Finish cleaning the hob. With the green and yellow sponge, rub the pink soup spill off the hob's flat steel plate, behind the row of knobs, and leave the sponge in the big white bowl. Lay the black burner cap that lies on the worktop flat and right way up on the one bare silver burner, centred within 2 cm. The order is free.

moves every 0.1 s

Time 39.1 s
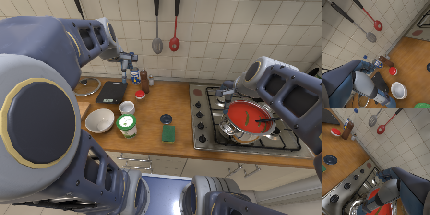C549 R560591338500600500509500600081t513490603i518589604m503590605r489590602e539525236 L467582369500600500491500400081t513510603i518411604m503411605r489410602e469521264

R500499499 L500499499
R493505503500502500500
R482513510500505500500
R472521515501508501500
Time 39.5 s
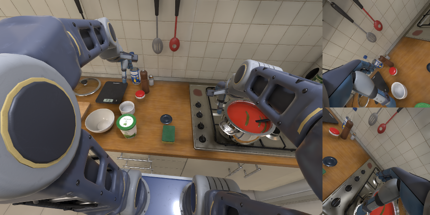C549 R555595341500600500514500599081t513490603i518589604m503590605r489590602e537524238 L467582369500600500491500400081t513510603i518411604m503411605r489410602e469521264

R467526519501510501500
R466527520501511501500
R467526519501511501500
R468524517501510501500e490497530
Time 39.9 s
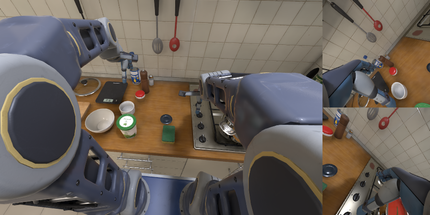C549 R541607349499600501529499596081t513490603i518589604m503590605r489590602e530522250 L467582369500600500491500400081t513510603i518411604m503411605r489410602e469521264

R471521515501508502500e497498529
R473519514501507501500e499498529
R475519514501508501500
R476519513500508501500
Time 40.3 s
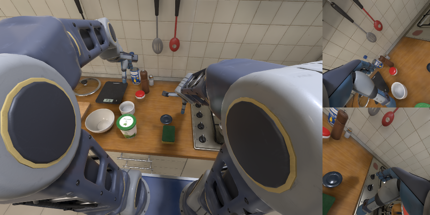C549 R529616356498600501540500592081t513490603i518589604m503590605r489590602e530521263 L467582369500600500491500400081t513510603i518411604m503411605r489410602e469521264

R476518513501508501500
R474520515502508501500e543508555
R471527516502509501500
R470535516501511501500
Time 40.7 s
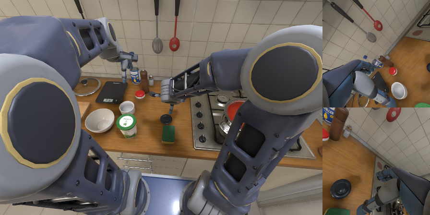C549 R518626363497600503551499586081t513490603i518589604m503590605r489590602e546524287 L467582369500600500491500400081t513510603i518411604m503411605r489410602e469521264

R473540515501512501500
R478539512501510501500
R485532508501508501500
R491522504501506501500
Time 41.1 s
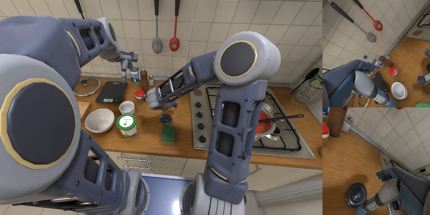C549 R509642368496600504563499578081t513490603i518589604m503590605r489590602e546537313 L467582369500600500491500400081t513510603i518411604m503411605r489410602e469521263

R496511501
hold
hold
R500499499
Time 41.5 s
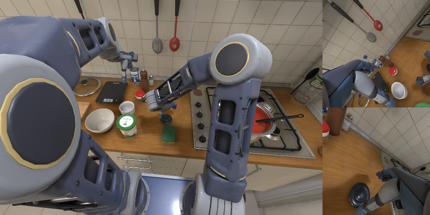C549 R509644368496600505564499577081t513490603i518589604m503590605r489590602e545539317 L467582369500600500491500400081t513510603i518411604m503411605r489410602e469521263

hold
hold
hold
hold
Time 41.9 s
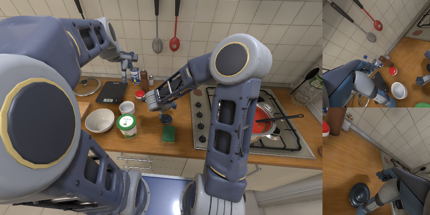C549 R509644368496600505564499577081t513490603i518589604m503590605r489590602e545539317 L467582369500600500491500400081t513510603i518411604m503411605r489410602e469521263

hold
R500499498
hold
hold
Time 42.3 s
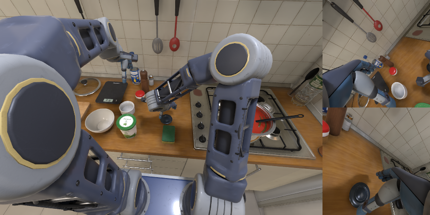C549 R509644368496600505564499577081t513490603i518589604m503590605r489590602e545539317 L467582369500600500491500400081t513510603i518411604m503411605r489410602e469521264

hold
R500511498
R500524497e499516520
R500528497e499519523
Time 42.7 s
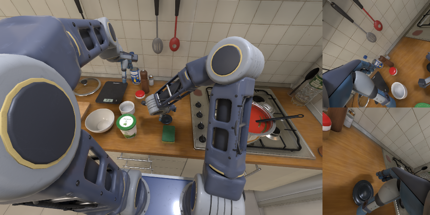C549 R509650367496600505564499577081t513490603i518589604m503590605r489590602e545542321 L467582369500600500491500400081t513510603i518411604m503411605r489410602e469521264

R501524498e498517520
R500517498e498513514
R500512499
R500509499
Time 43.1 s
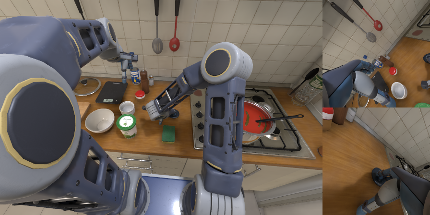C549 R509657367496600505564498577081t513490603i518589604m503590605r489590602e544548327 L467582369500600500491500400081t513510603i518411604m503411605r489410602e469521264

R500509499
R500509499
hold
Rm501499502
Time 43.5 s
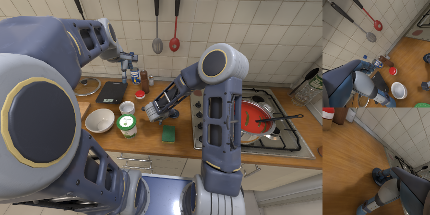C549 R509658368498600507564496577081t513490603i518589604m502590603r489590602e543549328 L467582369500600500491500400081t513510603i518411604m503411605r489410602e469521264

Rm502499503 L500499499
R501504499
R503491500
R506477504
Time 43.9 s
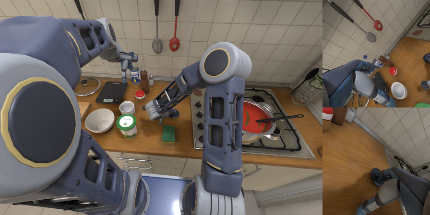C549 R509655368497600506564497577081t513490603i518589604m504589606r489590602e543548327 L467582369500600499491499400081t513510603i518411604m503411605r489410602e469521264

R517475515
R527485524m499500499
R525503522
R515515513
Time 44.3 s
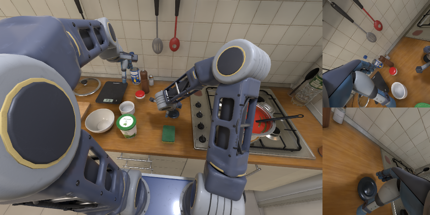C549 R518653376496600505564499577081t513490603i518589604m503589605r489590602e550544322 L467582369500600500491500400081t513510603i518411604m503411605r489410602e469521264

R507517505
R502514501e503513512
R500512499
R500510499
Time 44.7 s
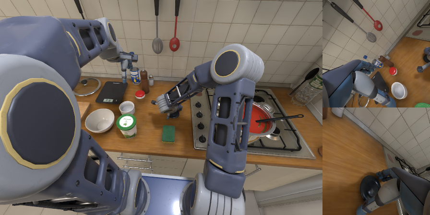C549 R520659377496600505564499577081t513490603i518589604m503589605r489590602e551549327 L467582369500600500491500400081t513510603i518411604m503411605r489410602e469521263

R500506499
hold
hold
Rt500511501i500489501m500487500r500488500
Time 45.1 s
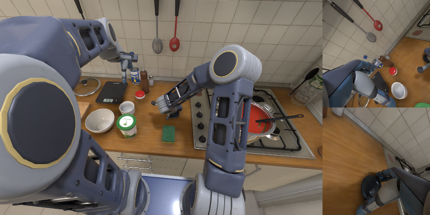C549 R520659378497600505564498577081t513490603i518589604m503589605r489590602e551550328 L467582369500600500491500400081t513510603i518411604m503411605r489410602e469521264

Ri500488501
Rt500514501i500487501r500489500
Rt500512500i500502500m500487501r500490500
Rt500508501i500498500m500498501r500496500
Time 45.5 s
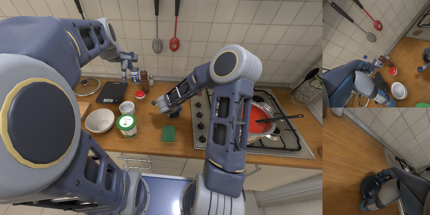C549 R520659378496600505564498577068t513500604i518580606m503580605r489575602e551550328 L467582369500600500491500400081t513510603i518411604m503411605r489410602e469521264

Rt501514501i500491501m500496501
Rt501521500i500487500m500494500r500497500
Ri499489500
Rt501522499i499488500m500492500
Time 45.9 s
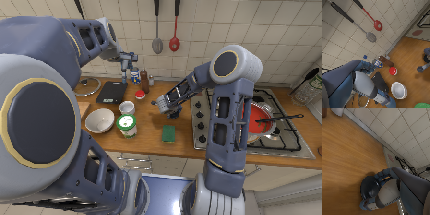C549 R520659378496600505564499577066t513501604i518578605m503580604r489575602e551550328 L467582369500600500491500400081t513510603i518411604m503411605r489410602e469521264

Rm500492500
hold
hold
R499496498
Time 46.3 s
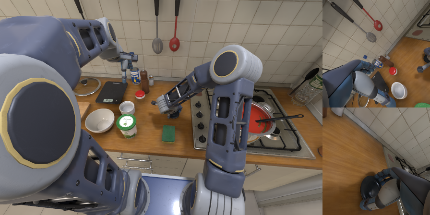C549 R520659378496600505564499577065t513501604i518578605m503579604r489575602e551550328 L467582369500600500491500400081t513510603i518411604m503411605r489410602e469521264

R500490498
R501483499
R504478500500501500500 L501500498500501500500
R508468502 L507507494500507500500
